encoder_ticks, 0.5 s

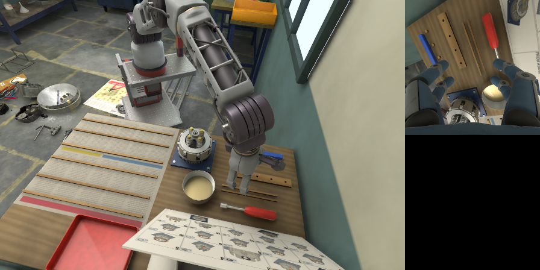R joints -2 56 52 15 70 53, 1042 81 127, 3 24 -97, 56 -81 -18, 82, tips 19 -52 147, 18 46 147, -18 45 147, -18 -46 147. Torso joints 391. Camera 1223 -175 626, -56 31 -77, 43 90 5
2030,2691,2638,2215,2845,2646,82,19,-52,147,18,46,147,-18,45,147,-18,-46,147,391

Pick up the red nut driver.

2034,2842,2465,2382,2717,2382,48,19,-36,147,18,26,147,-18,30,147,-18,-26,147,391
